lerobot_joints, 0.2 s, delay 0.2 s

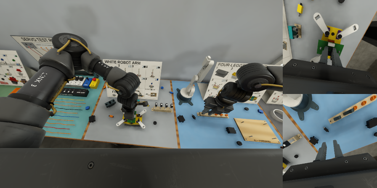R joints 105 64 -122 133 -72 -7 -5, 356 -393 945, 0 0 -100, -32 -95 0, 23. L joints 92 4 -113 123 -70 -10 113, 352 61 902, 0 0 -100, -100 8 0, 13. Torso joints 786. Base. Head 0 55. Camera 122 0 1471, 57 0 -82, 0 -100 0
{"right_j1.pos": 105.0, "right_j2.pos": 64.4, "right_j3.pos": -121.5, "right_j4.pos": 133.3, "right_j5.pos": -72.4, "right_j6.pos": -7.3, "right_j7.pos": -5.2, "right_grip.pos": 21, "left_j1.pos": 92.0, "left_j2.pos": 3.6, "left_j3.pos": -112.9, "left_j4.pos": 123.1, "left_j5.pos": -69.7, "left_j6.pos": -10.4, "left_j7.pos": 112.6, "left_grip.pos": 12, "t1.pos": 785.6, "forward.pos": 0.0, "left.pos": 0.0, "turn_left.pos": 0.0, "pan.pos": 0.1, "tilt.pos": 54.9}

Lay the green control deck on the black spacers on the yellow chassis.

{"right_j1.pos": 105.0, "right_j2.pos": 64.4, "right_j3.pos": -121.5, "right_j4.pos": 133.3, "right_j5.pos": -72.4, "right_j6.pos": -7.3, "right_j7.pos": -5.2, "right_grip.pos": 21, "left_j1.pos": 91.3, "left_j2.pos": 3.7, "left_j3.pos": -113.3, "left_j4.pos": 122.6, "left_j5.pos": -69.5, "left_j6.pos": -11.1, "left_j7.pos": 112.0, "left_grip.pos": 0, "t1.pos": 785.6, "forward.pos": 0.0, "left.pos": 0.0, "turn_left.pos": 0.0, "pan.pos": 0.1, "tilt.pos": 54.9}
